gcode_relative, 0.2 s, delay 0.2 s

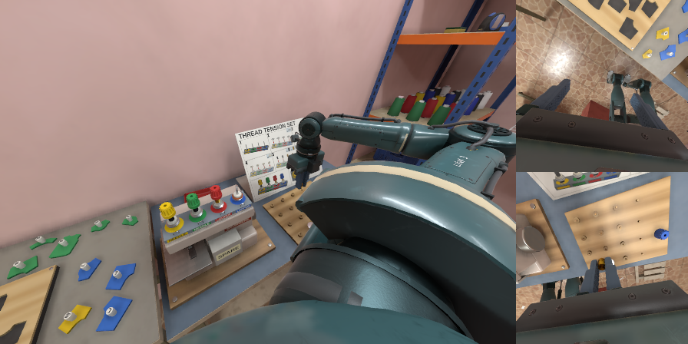R 251 -508 950, -1 1 -100, -35 -94 -1, 13. L 323 329 1112, 0 0 -100, 0 -100 0, 110. Base. Head -51 37. Camera 84 -68 1339, 50 -62 -60, -78 -63 0

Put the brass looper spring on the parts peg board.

T1 G91 G1 X-21.2 Y-36.8 Z-24.6 A0.0 B0.0 C0.0 S8.9
